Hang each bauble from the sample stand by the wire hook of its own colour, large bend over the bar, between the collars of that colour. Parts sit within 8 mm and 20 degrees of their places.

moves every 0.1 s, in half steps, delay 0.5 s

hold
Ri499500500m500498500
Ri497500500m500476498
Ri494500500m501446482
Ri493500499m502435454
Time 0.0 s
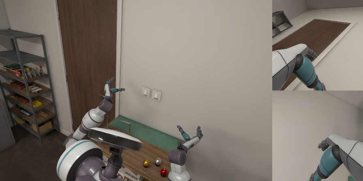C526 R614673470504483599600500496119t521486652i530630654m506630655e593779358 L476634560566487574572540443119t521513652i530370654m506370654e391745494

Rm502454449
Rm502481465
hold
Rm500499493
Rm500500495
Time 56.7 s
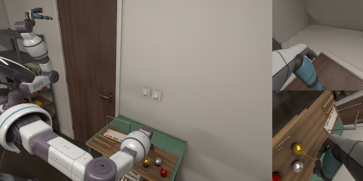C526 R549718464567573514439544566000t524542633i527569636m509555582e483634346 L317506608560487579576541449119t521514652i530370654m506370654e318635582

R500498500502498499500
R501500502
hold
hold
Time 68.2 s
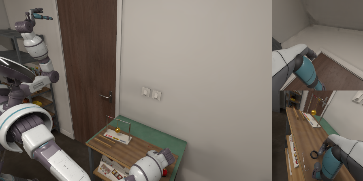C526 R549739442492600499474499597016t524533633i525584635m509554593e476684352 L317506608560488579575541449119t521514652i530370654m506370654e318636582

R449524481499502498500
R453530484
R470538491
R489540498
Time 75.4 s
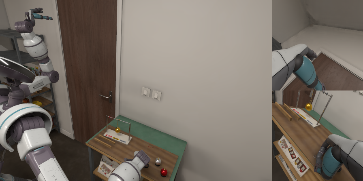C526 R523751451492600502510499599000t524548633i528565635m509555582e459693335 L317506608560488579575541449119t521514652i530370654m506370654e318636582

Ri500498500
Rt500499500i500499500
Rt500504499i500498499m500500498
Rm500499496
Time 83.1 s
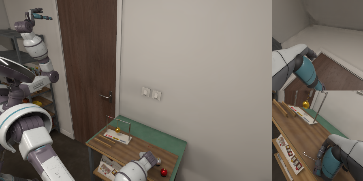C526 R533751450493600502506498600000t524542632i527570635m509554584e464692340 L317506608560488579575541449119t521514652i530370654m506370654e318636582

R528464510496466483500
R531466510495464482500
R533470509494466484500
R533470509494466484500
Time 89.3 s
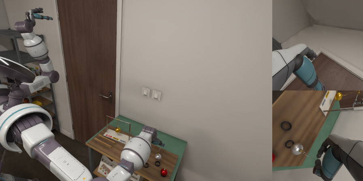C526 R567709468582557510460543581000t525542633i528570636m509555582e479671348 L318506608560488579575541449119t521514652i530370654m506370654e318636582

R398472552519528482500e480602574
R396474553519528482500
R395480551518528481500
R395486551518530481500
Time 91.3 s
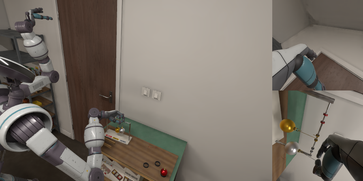C526 R495694508591524467535498594000t525542633i528570636m509555582e455731406 L317506608560488579575541449119t521514652i530370654m506370654e318636582

R512510518
R518516531
R520522533
R515522526498498501500
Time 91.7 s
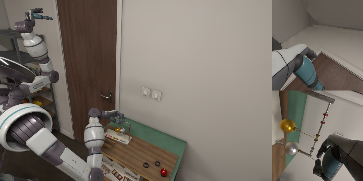C526 R495694509591524467535499594000t525542633i528570636m509555582e455731406 L317506608560488579575541449119t521514652i530370654m506370654e318636582

R507522514
R503516505
R500510500
hold
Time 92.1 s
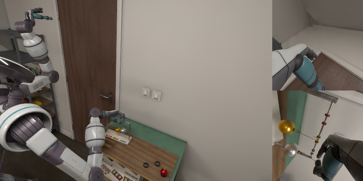C526 R498696513591524466535499594000t524541634i527569635m509555582e454731409 L317506608560488579575541449119t521514652i530370654m506370654e318636582

hold
R500500500
R500500500
hold
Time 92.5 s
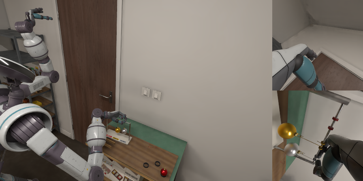C526 R500700516591524467534500594000t524541634i527569635m509555582e453732409 L317506608560488579575541449119t521514652i530370654m506370654e318636582

hold
R500500500
hold
hold
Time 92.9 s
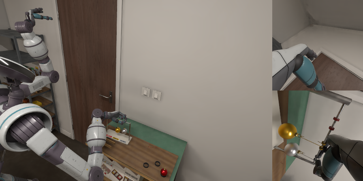C526 R500700516591524467534499594000t524542634i527569635m509555582e453732409 L317506608560488579575541449119t521514652i530370654m506370654e318636582

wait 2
Rt500502499i500498499
Rt500501500i500499500
Rt500499500i500501500
hold
Rt500498500i500502500
Rt500498500
Rt500495500i499505500
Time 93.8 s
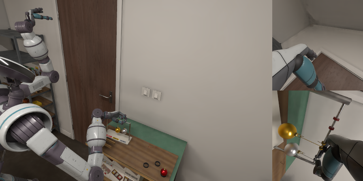C526 R500700516591524467534499594000t524542634i527569636m509555582e453732409 L317506608560488579575541449119t521514652i530370654m506370654e318636582

Rt500493500i499509499m500499505
Rt500491501i498511499m500500507
Rt500495500i499508500m500500507
Rt500499499m500500505
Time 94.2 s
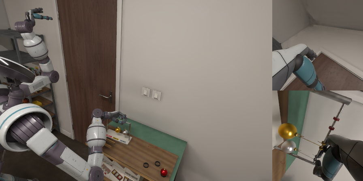C526 R500700516591524467534499594003t524540634i527571636m509555582e453732409 L317506608560488579575541449119t521514652i530370654m506370654e318636582

Rt500501499m500500504
hold
R500502500
R498504501
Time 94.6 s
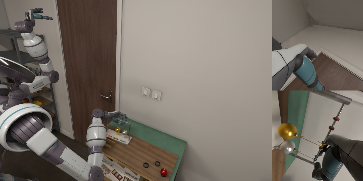C526 R500700516591524467534499594016t524532634i526582635m509555588e453732409 L317506608560488579575541449119t521514652i530370654m506370654e318636582

R497506499
R500506500
R500504500
R500504500
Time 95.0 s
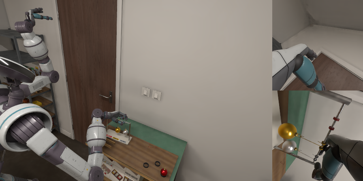C526 R500700516591524467534499594016t524532633i525584635m509555593e453732409 L317506608560488579575541449119t521514652i530370654m506370654e318636582

hold
hold
hold
hold
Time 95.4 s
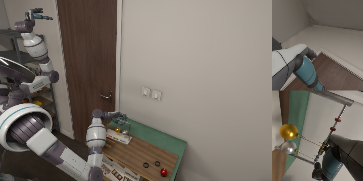C526 R500701516591524467534499594016t524532633i525584635m509555593e453732409 L317506608560488579575541449119t521514652i530370654m506370654e318636582

hold
hold
hold
hold
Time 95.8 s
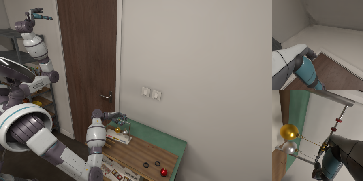C526 R499702516591524467534499594016t524532633i525584635m509555593e453732409 L317506608560488579575541449119t521514652i530370654m506370654e318636582

hold
hold
hold
R500480500
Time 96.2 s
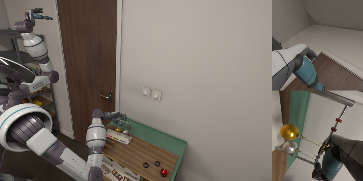C526 R499702516591524467534499594016t524532633i525584635m509555593e453732409 L317506608560488579575541449119t521514652i530370654m506370654e318636582

R500456500
R500430500
R500418500
R500408500e528472546
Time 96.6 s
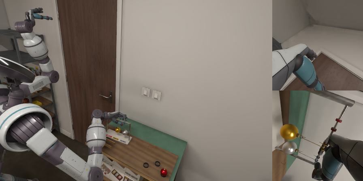C526 R499702516591524467534499594016t524532633i525584635m509555593e453732409 L317506608560488579575541449119t521514652i530370654m506370654e318636582

R500404500e531468549
R500404500e528466553
R499406498e525464555
R499408498e525462555
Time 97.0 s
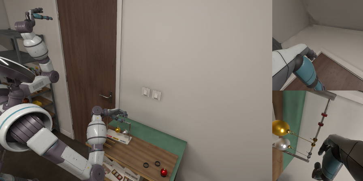C526 R499691516591524467534500594016t524532633i525584635m509555593e455730412 L317506608560488579575541449119t521514652i530370654m506370654e318636582

R500416500e523462552
R500432500
R500450500
R500474500
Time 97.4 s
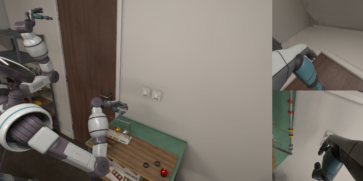C526 R499672516591524467534500594016t524532633i525584635m509555593e461724422 L317506608560488579575541449119t521514652i530370654m506370654e318636582

hold
hold
hold
R501502502
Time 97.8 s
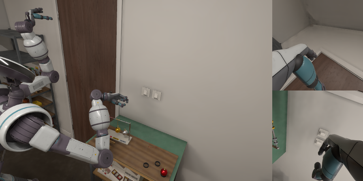C526 R499655515591524467534500594016t524532633i525584635m509555593e465716433 L317506608560488579576541449119t521514652i530370654m506370654e318636582

R507508507497498502500
R515518512493496504500e507496493
R524528518490494507500e511492488
R532540522485492510500e512492485
R539550526483492514500e512492485
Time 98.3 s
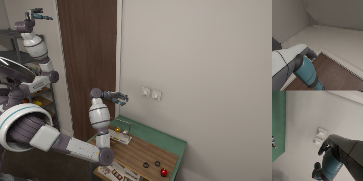C526 R499653515591524467534499594016t524532633i525584635m509555593e466715435 L317506608560488579575541449119t521514652i530370654m506370654e318636582

R547562526481490518500e514490481
R554572526479488519500e515490476
R559582523480486523500e517488472
R561594519478486529500e519486471
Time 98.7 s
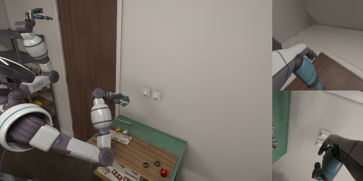C526 R503658518591525468531506595016t524532633i525584635m509555593e467714434 L317506608560488579575541449119t521514652i530370654m506370654e318636582

R564600513479486533500e519482468
R565606504481486537500e520482465
R566610494484486540500e520482462
R564612484486488543500e522482461
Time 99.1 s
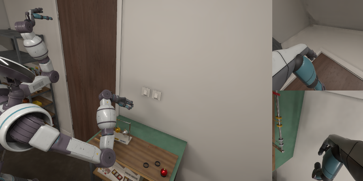C526 R513672524590532470523524594016t524532633i525584635m509555593e470712430 L317506608560488579575541449119t521514652i530370654m506370654e318636582

R561608473491490544500e522478461
R559604465495492547500e521476459
R554596459498496547500e521474459
R551586454502500547500e519474461
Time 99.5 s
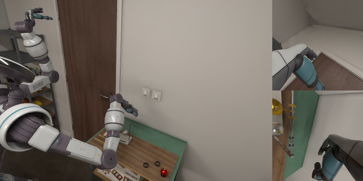C526 R527697526582550472505544590016t524532633i525584635m509555593e475707423 L317506608560488579575541449119t521514652i530370654m506370654e318636582

R548578449508502548500e519476461
R546566447511506545500e516474460
R545556445515508543500e516474463
R544542447515510540500e514474464
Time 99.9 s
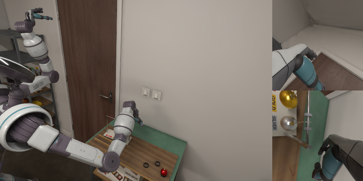C526 R539719519564572471486548587016t524532633i525584635m509555593e479702415 L317506608560488579575541449119t521514652i530370654m506370654e318636582

R541532446517512537500e513476465
R539522450520514533500e511478466
R538514453520516530500e510478469
R538510455518516527500e508480473
